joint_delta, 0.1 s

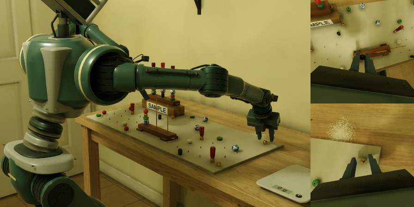R joints 88 44 -112 57 -71 40 -14, 665 -359 42, 47 17 -87, 35 -94 1, 36. L joints 116 35 -118 129 -112 57 75, 422 72 158, 45 -21 -87, -44 -90 -1, 15. Torso joints 325. Base. Camera -619 -1265 590, 61 75 -26, 77 -63 -1

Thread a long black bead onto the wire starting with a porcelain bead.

R491497502494501493496500 L468494489499452497525496 B500500500
